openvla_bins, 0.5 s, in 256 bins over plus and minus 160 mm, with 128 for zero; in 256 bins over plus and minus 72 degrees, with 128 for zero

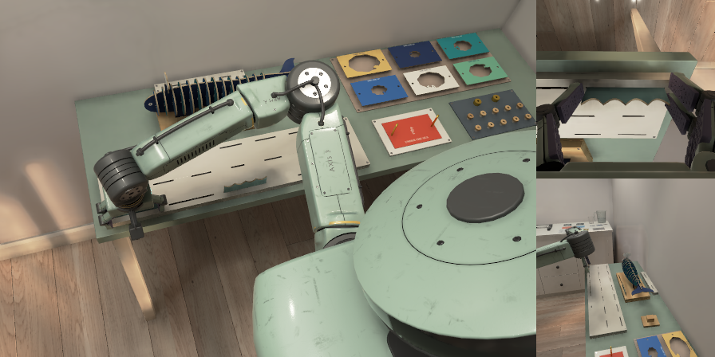R -285 72 1047, -16 31 94, -95 22 -24, 99. Base. Camera 971, 9 -52 -85

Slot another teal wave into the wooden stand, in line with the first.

136 107 112 128 128 128 193 128 128 128
